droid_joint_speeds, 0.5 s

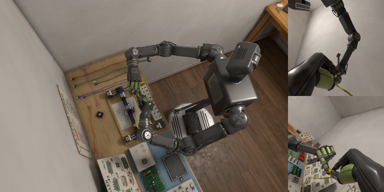R joints 77 24 -41 66 123 -68 -61, 578 -25 400, 15 71 -69, -8 70 71, 0, tips 15 39 125, 16 54 126, 6 43 74, -10 40 66, -21 39 60. L joints 63 16 -27 67 128 -77 -128, 563 -3 382, 41 -90 -12, 82 43 -38, 0, tips 15 -37 124, 16 -57 126, 6 -45 63, -10 -43 56, -22 -42 51. Torso joints 465. Base. Camera 645 416 1424, -9 -37 -92, -98 17 3

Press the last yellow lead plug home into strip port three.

[0.00, 0.00, 0.00, 0.01, 0.00, 0.00, 0.00, 1.00, 0.001, 0.007, -0.003, 0.001, -0.010, -0.003, 0.000, 0.000, -0.004, 0.000, 0.002, -0.004, 0.001, 0.001, -0.002, 0.00, 0.00, 0.00, 0.00, 0.00, 0.00, 0.00, 1.00, 0.000, 0.000, 0.000, 0.000, 0.000, 0.000, 0.000, 0.000, 0.000, 0.000, 0.000, 0.000, 0.000, 0.000, 0.000, 0.000, 0.000, 0.000, 0.000]
